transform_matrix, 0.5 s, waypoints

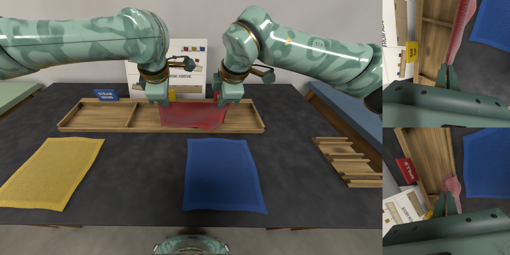R 529 -101 179, 32 1 -95, -95 -2 -32, 5. L 525 87 183, 33 0 -94, -94 -1 -33, 4. Base. Head 0 49. Camera 180 0 448, 66 0 -75, 0 -100 0
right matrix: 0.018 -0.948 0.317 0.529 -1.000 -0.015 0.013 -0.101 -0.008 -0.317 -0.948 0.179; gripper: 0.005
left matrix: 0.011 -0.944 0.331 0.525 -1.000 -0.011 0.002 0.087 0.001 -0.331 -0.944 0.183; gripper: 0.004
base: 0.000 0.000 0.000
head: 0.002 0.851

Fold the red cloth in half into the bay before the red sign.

right matrix: 0.006 -0.905 0.424 0.603 -1.000 -0.004 0.005 -0.210 -0.003 -0.424 -0.905 0.178; gripper: 0.007
left matrix: -0.001 -0.894 0.447 0.600 -1.000 -0.002 -0.007 -0.025 0.007 -0.447 -0.894 0.184; gripper: 0.000
